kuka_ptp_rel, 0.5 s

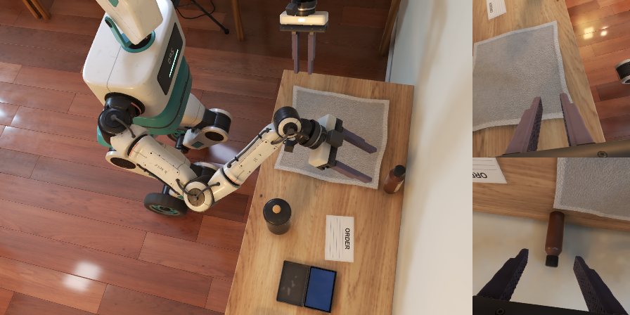R joints 76 29 -49 81 34 -79 39, 738 -231 143, 81 -5 -59, 6 100 0, 75. L joints 116 36 -104 83 131 -67 126, 530 62 124, 7 -55 -83, -99 8 -14, 30. Torso joints 178. Base. Camera 628 -718 1207, -20 39 -90, 97 20 -13

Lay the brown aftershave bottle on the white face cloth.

R: PTP_REL {A1 -1.75, A2 -5.36, A3 -1.61, A4 -13.80, A5 -3.07, A6 11.02, A7 -2.77}
L: PTP_REL {A1 0.04, A2 0.02, A3 0.00, A4 0.07, A5 -0.01, A6 0.02, A7 0.04}
